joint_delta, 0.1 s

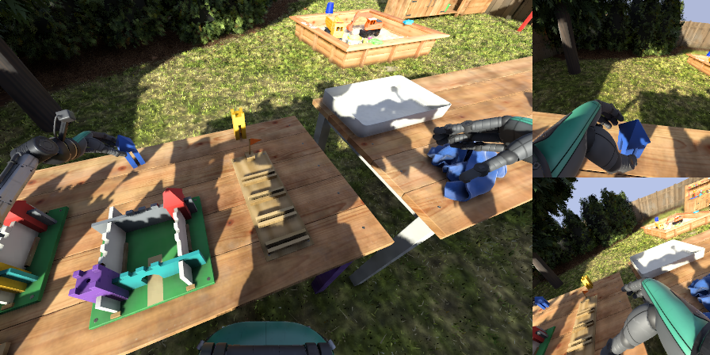R joints -36 57 56 123 109 -55 28, 417 -337 300, 14 81 -57, 98 -18 -1, 96, tips 15 -12 123, 21 106 124, 4 106 125, -13 107 122, -28 104 102. L joints 41 46 -14 55 66 -38 29, 666 499 88, 43 -49 -76, -75 -66 0, 63, tips 15 -8 125, 21 -85 125, 4 -86 125, -13 -86 122, -28 -88 109. Torso joints 224. Base. Head 0 41. Camera 147 0 550, 64 0 -77, 0 -100 0

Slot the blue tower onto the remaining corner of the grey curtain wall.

Rt500500500 L507486495485492511496499t500500500i500500501r500500500l500499500 B500500500
